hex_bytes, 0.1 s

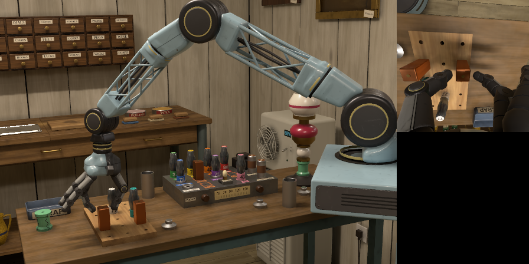R -321 566 1547, -4 100 -3, -93 -5 -38, 47, tips 0 -36 176, 30 124 157, 0 34 178, -30 125 157. Base. Camera 669, -1 21 98, 100 3 0

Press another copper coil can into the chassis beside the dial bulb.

7FE7FE816800800800C0580080F8008008008008007EF800800800800800800800
